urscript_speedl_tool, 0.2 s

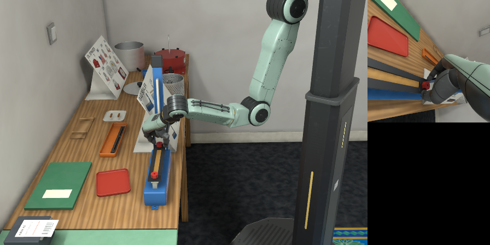R -130 823 1416, 14 93 35, -89 -4 46, 19, tips 19 29 148, 20 83 150, 8 52 89, -14 49 80. Base. Camera 941, -2 46 89, 100 4 0

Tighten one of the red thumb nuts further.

speedl(in_tool([-0.003, -0.002, 0.004, -0.47, 0.04, -1.20]), a=5)
rq_move(214)
set_thumb([0.000, 0.000, 0.000])
set_index([0.000, 0.000, 0.000])
set_middle([0.000, 0.000, 0.000])
set_ring([0.000, 0.000, 0.000])
set_base([0.000, 0.000, 0.00])
